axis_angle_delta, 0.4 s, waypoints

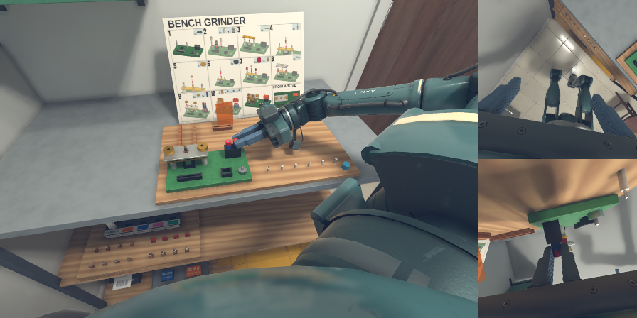R 412 -323 76, 41 84 -35, -90 44 0, 13. L 376 179 340, 0 0 -100, 0 -100 0, 110. Base. Head -40 46. Camera 91 -52 442, 53 -45 -72, -65 -76 0

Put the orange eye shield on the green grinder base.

right position: 0.0 0.0 0.0; rotation: 0.47 -0.76 -0.44 0.3; gripper: 2.3
left position: 0.0 0.0 0.1
base: 0.0 0.0 0.0
